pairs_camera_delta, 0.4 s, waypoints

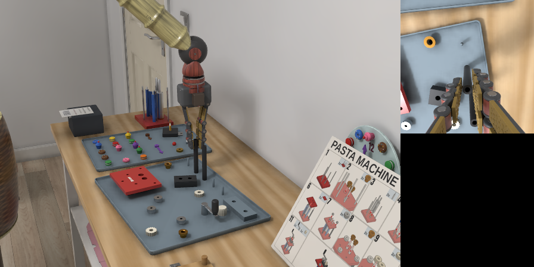R -14 24 1661, 2 93 37, 95 -14 29, 16. Base. Camera 745, -1 -93 -37

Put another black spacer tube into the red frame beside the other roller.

position x=+0 y=+0 z=+0 rotation rx=-0.1 ry=-0.1 rz=+0.3 grip=-7 | base forward=+0 left=+0 turn_left=+0.0
